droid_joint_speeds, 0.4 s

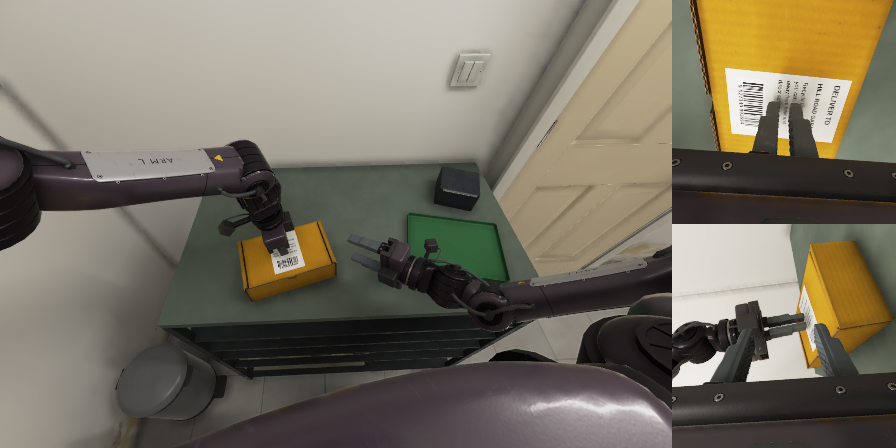R joints 59 77 -122 122 40 6 -37, 432 -156 150, 73 66 -18, -13 -12 -98, 57. L joints 100 7 -123 79 -55 16 77, 518 6 94, 1 -9 -100, 100 5 0, 9. Torso joints 825. Base. Head -16 52. Camera 126 -22 669, 59 -17 -79, -27 -96 0

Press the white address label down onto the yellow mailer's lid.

[0.10, 0.37, 0.08, 0.03, -0.24, 0.28, 0.13, 0.40, -0.06, -0.02, -0.02, -0.04, 0.03, -0.02, -0.02, 0.91, -0.001, 0.000, 0.000, 0.000, 0.00, 0.00]
